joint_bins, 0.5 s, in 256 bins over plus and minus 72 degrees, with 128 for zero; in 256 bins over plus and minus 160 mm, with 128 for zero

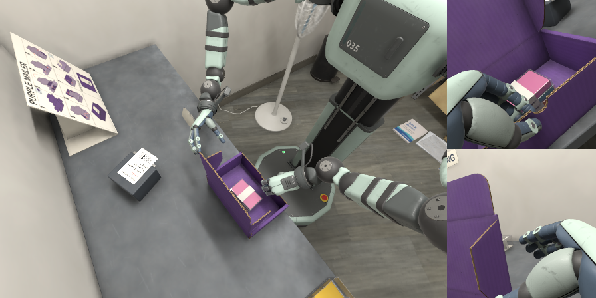R joints 74 47 41 92 -51 -6 -39, 500 -112 949, 7 93 -37, 96 3 26, 78, tips 13 -6 104, 18 85 106, 3 85 105, -10 85 103. L joints 84 25 25 118 -36 54 -56, 388 54 847, 6 -42 -91, -99 9 -11, 2, tips 14 -33 103, 18 -48 104, 3 -45 106, -11 -43 101. Torso joints 831. Base. Camera 651 198 1510, -27 -42 -86, -85 53 0

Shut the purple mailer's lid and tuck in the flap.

144 113 121 116 117 79 111 251 128 128 128 128 128 128 128 128 128 128 128 128 141 135 126 139 134 119 130 48 127 131 129 128 125 129 129 124 128 128 124 129 128 128 128 128
